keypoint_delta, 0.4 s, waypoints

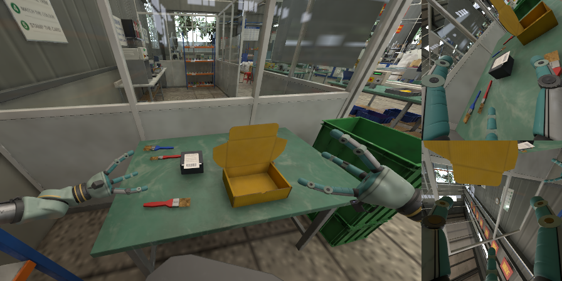R 299 244 293, -62 -6 79, -72 -36 -59, 142, tips 0 -82 147, 71 41 147, -71 41 147. L -298 408 406, 76 7 64, 60 29 -75, 142, tips 0 82 147, 71 -41 147, -71 -41 147. Base. Camera 562, 0 54 84, 100 0 0

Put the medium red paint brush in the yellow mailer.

R503521480463431496506686467i500500500 L500500500499501500499500500
